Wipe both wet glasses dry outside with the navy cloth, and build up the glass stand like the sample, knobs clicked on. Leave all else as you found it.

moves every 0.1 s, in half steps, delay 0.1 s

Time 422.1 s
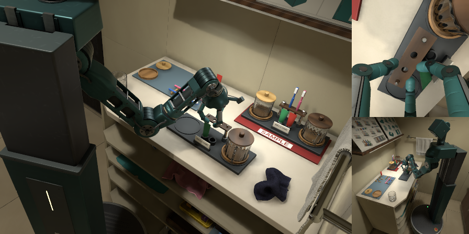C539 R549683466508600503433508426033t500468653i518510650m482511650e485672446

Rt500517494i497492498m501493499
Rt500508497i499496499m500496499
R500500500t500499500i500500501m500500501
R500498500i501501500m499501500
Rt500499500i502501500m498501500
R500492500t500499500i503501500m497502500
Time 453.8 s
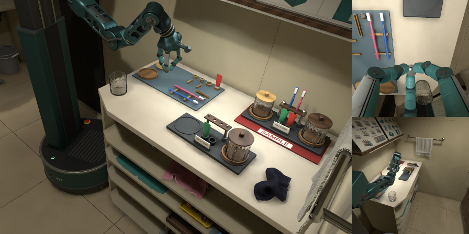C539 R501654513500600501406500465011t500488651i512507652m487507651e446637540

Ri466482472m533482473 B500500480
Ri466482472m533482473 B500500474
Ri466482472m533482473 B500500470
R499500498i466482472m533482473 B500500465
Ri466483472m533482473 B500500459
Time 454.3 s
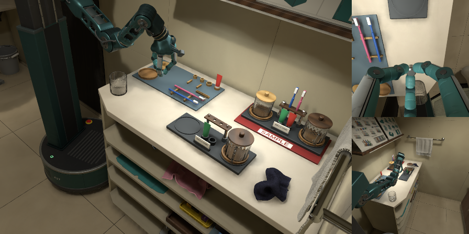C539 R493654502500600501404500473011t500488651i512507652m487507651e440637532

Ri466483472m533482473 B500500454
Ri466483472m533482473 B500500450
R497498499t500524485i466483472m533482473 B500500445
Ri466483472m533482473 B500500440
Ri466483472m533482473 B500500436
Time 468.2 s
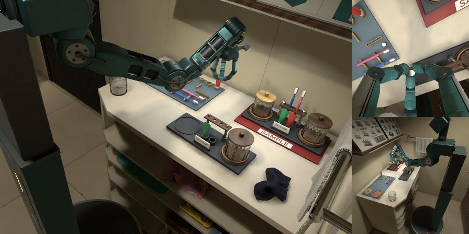C539 R557654504500600500489500401011t500488651i512507651m487507651e505633465

Ri464485470m534484472e489482495
Ri464485471m534484473e489482495
Ri464485470m535484472e489480495
R500500500i464485470m535484472e489478495
Ri464485470m535484472e489478495
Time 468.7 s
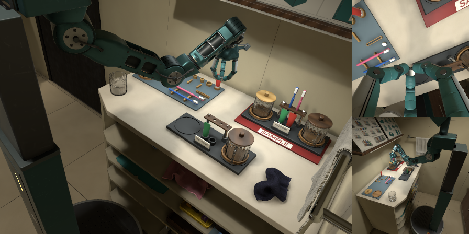C539 R557654504500600500489500401011t500488651i512507651m487507651e502628464

Ri464485471m534484473e490482496
Ri464485471m534484473e493486496
R500498500i464485470m535484472e496488499
Ri464485470m535484472e496492499
Ri464485470m535484472
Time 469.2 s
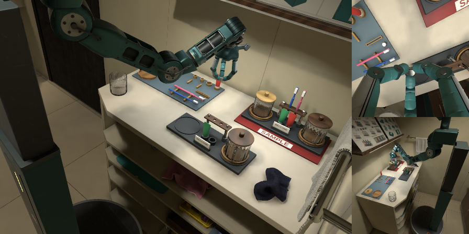C539 R557654504500600500489500401011t500488651i512507651m487507651e500624464

Ri464485471m534485473
Ri464485471m534485473
Ri464485470m535484472
Ri464485471m535484472
Ri464485470m535484472
R500500497i464485471m534485473
R500502492i464485471m534485473
R501504476500498500500i464485470m535484472
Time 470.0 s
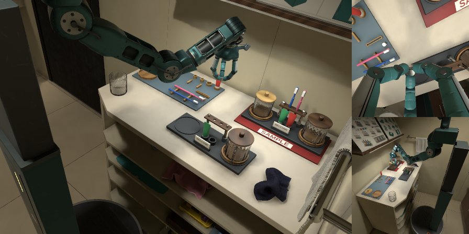C539 R557654503500600500489500401011t500488651i512507651m487507651e500624463

R505506457500496500500i464485470m535484472
R509506431500492500500i464485470m535484472
R511504405501488499500i464485471m534485473
R511504391503484489500i464485471m534485473
R509504392505482472500i464485470m535484472
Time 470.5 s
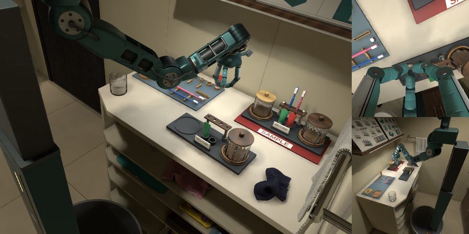C539 R559655487502600501496501400011t500488651i512507651m487507651e500628452

R506516398504482465500i464485470m535484472
R505528402499482469500i464485470m535484472
R508542419494484494500i464485471m534485473
R510552440491488524500i464485471m534485473
R512556464492492537500i464485470m535485472
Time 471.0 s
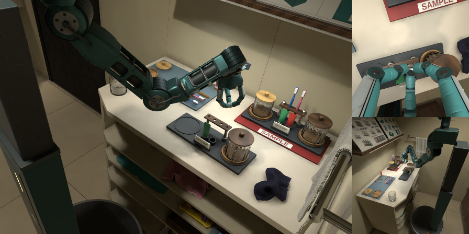C539 R561662462519598503512501401011t500488651i512507651m487507651e496635440

R508554480495496531500i464485470m535484472
R503540491498498517500i464485470m535484472
R497526497i464485471m534485473
R497514500499500501500i464485471m534485473
R499510501i464485471m535485473
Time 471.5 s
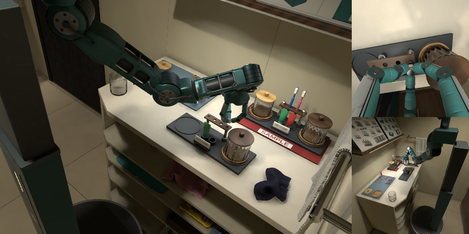C539 R562673458500600500515500401011t500488651i512507651m487507651e500630439

Ri464485470m535484472
Ri464485470m535484472
Ri464485471m534485473
Ri464485471m534485473
Ri464485471m535485473
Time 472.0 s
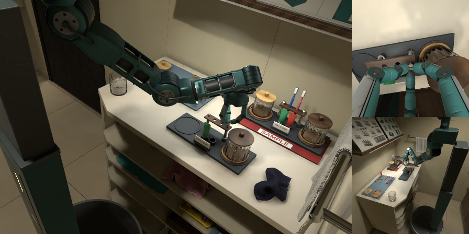C539 R562674459500600500515500401011t500488651i512507651m487507651e500630439

Ri464485470m535484472
R500502500i464485470m535485472
R501504501499500501500i464485471m534485473
R500506503499500504500i464485471m534485473
R500508503i464485471m535485473
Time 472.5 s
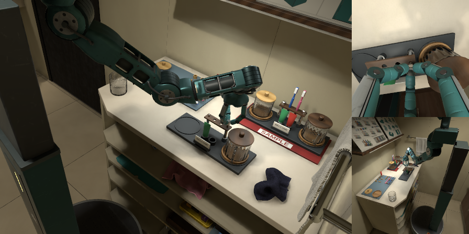C539 R562674459498600499515500401011t500488651i512507651m487507651e501629439

R500510500i464485470m535485472
R500512500i464485471m535485473
R500512500i464485471m535485473
R500512500i464485471m535485473
R500512500i464485471m534485473
